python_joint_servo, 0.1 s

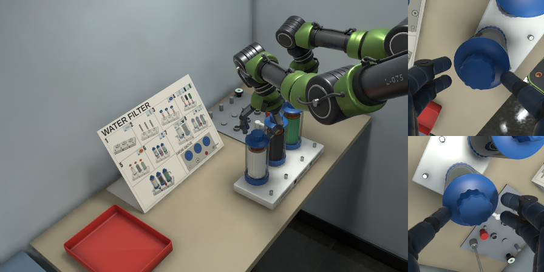R joints -4 43 42 -19 -106 -44, 691 -190 1031, 14 15 -98, 68 70 21, 55, tips 0 -37 146, 12 36 147, -12 35 147. L joints -17 44 42 20 -105 47, 660 25 1029, 18 10 -98, -86 -46 -21, 55, tips 0 37 145, 12 -36 147, -12 -36 147. Torso joints 833. Base. Camera 8 790 1774, 61 -52 -60, -68 -73 -6
right.servo_j([-0.075, 0.758, 0.741, -0.328, -1.858, -0.764])
right.gripper.move(0.055)
right.move_thumb(0.000, -0.037, 0.146)
right.move_index(0.012, 0.036, 0.147)
right.move_middle(-0.012, 0.035, 0.147)
left.servo_j([-0.302, 0.762, 0.727, 0.352, -1.831, 0.827])
left.gripper.move(0.055)
left.move_thumb(0.000, 0.037, 0.145)
left.move_index(0.012, -0.036, 0.147)
left.move_middle(-0.012, -0.036, 0.147)
torso.move(0.833)
base.move(0.000, 0.000, 0.000)

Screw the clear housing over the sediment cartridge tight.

right.servo_j([-0.089, 0.704, 0.836, -0.480, -1.667, -1.313])
right.move_middle(-0.012, 0.036, 0.147)
left.servo_j([-0.289, 0.704, 0.831, 0.488, -1.637, 1.374])
left.gripper.move(0.056)
left.move_thumb(0.000, 0.037, 0.146)
